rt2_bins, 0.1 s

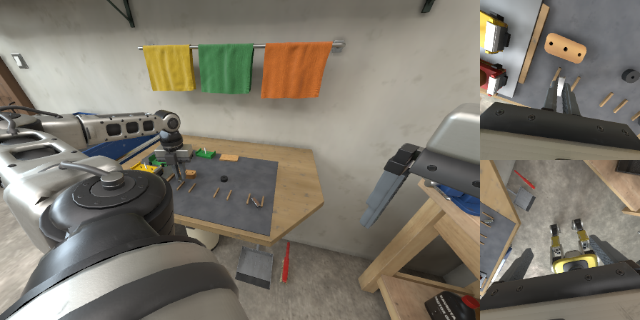R 278 29 281, 0 0 -100, 0 -100 0, 110. L 172 592 59, 0 0 -100, 81 -58 0, 11. Base. Head 56 32. Camera 90 74 430, 47 70 -54, 83 -56 0

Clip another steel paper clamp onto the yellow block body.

0 128 128 128 128 128 128 0 119 142 134 128 128 124 255 128 128 128 128 128
